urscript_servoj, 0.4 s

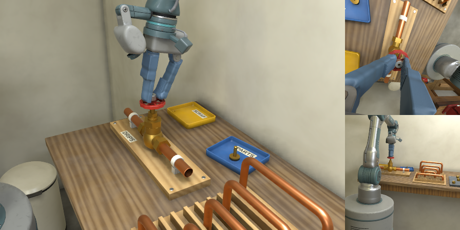R joints 5 11 100 -2 82 -95, 455 -46 156, -22 -2 -98, -98 -1 22, 16. Torso joints 38. Camera 164 -662 458, 44 77 -46, 87 -49 0
servoj([0.0845, 0.1879, 1.7459, -0.0413, 1.4257, -1.6561])
rq_move(209)
set_torso([0.038])

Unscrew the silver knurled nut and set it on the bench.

servoj([0.0121, 0.1297, 1.8180, -0.2017, 1.3020, -2.5136])
rq_move(255)
